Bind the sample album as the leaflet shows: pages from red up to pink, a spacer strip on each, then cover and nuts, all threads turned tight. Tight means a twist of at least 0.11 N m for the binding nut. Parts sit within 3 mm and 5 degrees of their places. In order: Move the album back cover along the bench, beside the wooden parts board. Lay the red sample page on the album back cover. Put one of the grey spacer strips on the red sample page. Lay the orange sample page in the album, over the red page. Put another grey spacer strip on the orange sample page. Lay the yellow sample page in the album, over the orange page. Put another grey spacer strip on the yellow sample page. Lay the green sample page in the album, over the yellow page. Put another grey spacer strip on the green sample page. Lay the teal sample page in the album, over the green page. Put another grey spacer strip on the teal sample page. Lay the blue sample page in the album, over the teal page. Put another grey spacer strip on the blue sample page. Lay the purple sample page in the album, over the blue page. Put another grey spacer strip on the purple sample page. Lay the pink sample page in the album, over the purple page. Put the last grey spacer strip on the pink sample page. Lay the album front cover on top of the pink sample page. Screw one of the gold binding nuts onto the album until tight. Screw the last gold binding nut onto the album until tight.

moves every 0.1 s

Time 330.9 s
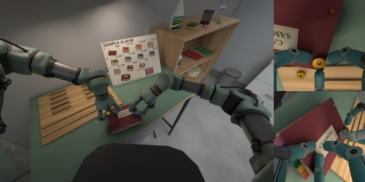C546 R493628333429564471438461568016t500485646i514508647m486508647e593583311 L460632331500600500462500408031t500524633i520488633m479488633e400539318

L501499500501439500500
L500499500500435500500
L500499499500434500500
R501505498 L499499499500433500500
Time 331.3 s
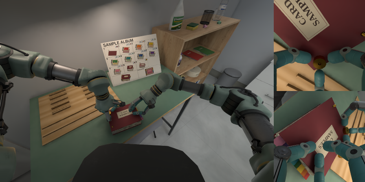C546 R493628333429564471438461568016t500485646i514508647m486508647e593583311 L461632331500600500536500407031t500524633i520488633m479488633e398543317

L500499499500434500500
L500499499500434500500
L500499499500434500500
L500499499500434500500
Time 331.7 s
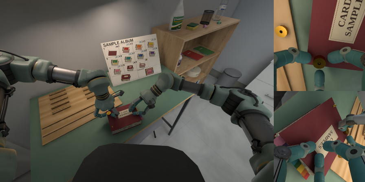C546 R493628333429564471438461568016t500485646i514508647m486508647e593583311 L460632331500600500592500462031t500524633i520488633m479488633e396549317

Rt500491504 L500499499500434500500
L501499499500434500500
L500499500500434500500
L501499500501434500500
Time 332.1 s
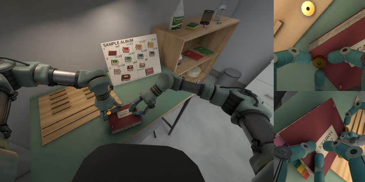C546 R493628333429564471438461568016t500485646i514508647m486508647e593583311 L461632331500600500592500540031t500524633i520488633m479488633e394555316

L500499500501434500500
L501499499500434500500e499515499
Rt500490503 L500499499500434500500
Rm498499500 L500499499500434500500
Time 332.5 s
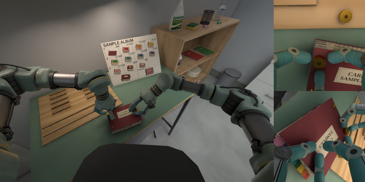C546 R493628333429564471438461568016t500485646i514508647m486508647e593583311 L461632331500600500535500594031t500524633i520488633m479488633e393561315

L500499499500434500500
L500499499500433500500
L501499499500433500500
L500499499500434500500t500495500i496502500m504502500
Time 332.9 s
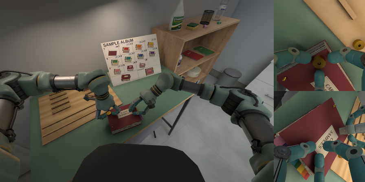C546 R493628333429564471438461568016t500485646i514508647m486508646e593583311 L461632331500600500456500590031t500524633i520488633m479488633e393567314

L501499499500434500500t500491500i493504500m507504500
L500499500500438500500t500495497i494504496m507504496
Rt500490504 L501500499500456500500t500498500i498501500m502501500
L500500499500478500500t500502500i496502500m504502500
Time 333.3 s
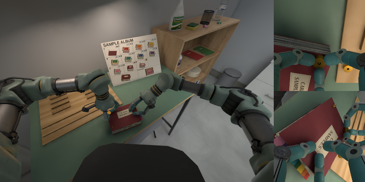C546 R493628333429564471438461568016t500485646i514508647m486508646e593583311 L461632331500600500407500537018t500518631i515492631m485491631e393573313

Lt500498499i496502499m504502499
hold
hold
L500500500500522500500
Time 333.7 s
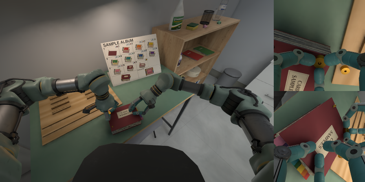C546 R493628333429564471438461568016t500485646i514508647m486508646e593583311 L461632331500600500405500532017t500517631i514492632m486492632e393574313

L500500500500543500500
L500499500500560500500
L500500499500563500500t500499500
L500500499500564500500i497503498
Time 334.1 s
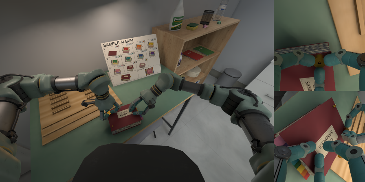C546 R493628334429564471438461568016t500485646i514508647m486508646e593583311 L461632331500600500432500573016t500517631i514491631m486492631e393569314

L500500499500564500500
L500500500500564500500
L500500500500564500500
L500500500500563500500e504480504
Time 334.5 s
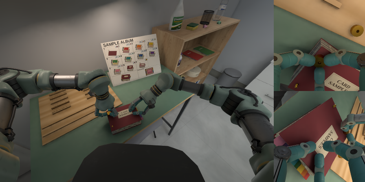C546 R493628334429564471438461568016t500485646i514508647m486508646e593583311 L461632331500600500512500599016t500517631i514491631m486492631e393563315

Rm499499501 L500500500500563500500
L500500500501564500500
L500500500500564500500
L501500500500564500500
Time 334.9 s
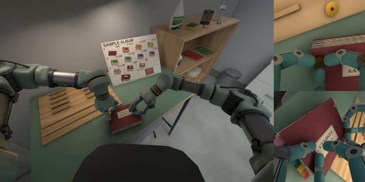C546 R493628334429564471438461568016t500485646i514508647m486508647e593583311 L460632331500600500578500563016t500517631i513492631m486493631e394556316

L501500500500563500500m504500498
L501500500500563500500
L501500499500563500500i497504498
L501500499500564500500
